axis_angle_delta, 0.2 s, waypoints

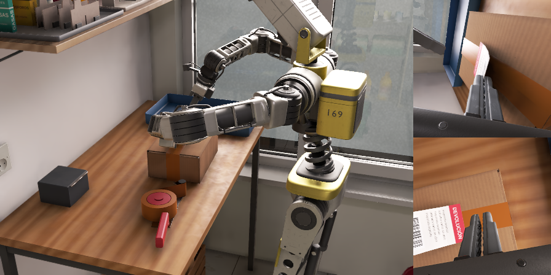R 475 -41 181, 42 8 -91, 19 -98 0, 5. L 449 110 152, 17 -85 -50, -10 49 -87, 0. Base. Camera -324 1486 873, 39 -82 -42, -90 -43 0

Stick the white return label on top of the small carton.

right gripper: 0.7
left position: 0.0 0.0 0.0; gripper: 0.0
base: 0.0 0.0 0.0
